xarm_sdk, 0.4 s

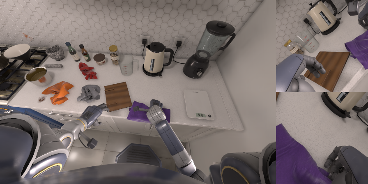R 385 -57 435, -1 0 -100, 99 -13 -1, 29, tips 16 17 107, 16 77 108, 6 44 75, -10 40 66, -21 39 59. L 276 216 545, 24 -7 -97, -92 30 -25, 60, tips 15 -9 124, 24 -84 125, 6 -84 125, -10 -40 66, -21 -39 59. Base. Head 6 57. Camera 100 8 1095, 54 5 -84, 10 -100 0
right.set_servo_cartesian([385.0, -57.4, 435.2, -179.7, -0.1, 82.3])
right.set_gripper_position(255)
right.move_thumb(16.3, 16.8, 107.2)
right.move_index(15.9, 77.4, 107.6)
right.move_middle(6.0, 43.9, 74.6)
right.move_ring(-9.9, 40.0, 65.9)
right.move_little(-20.9, 39.0, 59.5)
left.set_servo_cartesian([276.0, 215.7, 545.3, -165.3, 0.3, -107.7])
left.set_gripper_position(533)
left.move_thumb(15.1, -8.8, 124.5)
left.move_index(23.6, -83.8, 125.2)
left.move_middle(6.4, -84.1, 125.2)
left.move_ring(-10.2, -40.3, 66.1)
left.move_little(-21.2, -39.3, 59.3)
base.move(0.0, 0.0, 0.0)
head.move(5.6, 57.3)

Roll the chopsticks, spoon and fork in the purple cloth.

right.set_servo_cartesian([384.7, -57.3, 432.2, -179.7, -0.1, 82.2])
right.move_thumb(16.3, 16.7, 107.2)
right.move_index(15.8, 77.7, 107.1)
right.move_middle(6.0, 43.9, 74.7)
right.move_ring(-10.7, 40.1, 66.2)
right.move_little(-21.3, 38.6, 59.1)
left.set_gripper_position(532)
left.move_thumb(15.0, -9.1, 124.5)
left.move_index(23.6, -83.2, 125.2)
left.move_middle(6.3, -84.0, 125.2)
left.move_ring(-10.4, -40.4, 66.0)
left.move_little(-21.1, -39.6, 59.2)
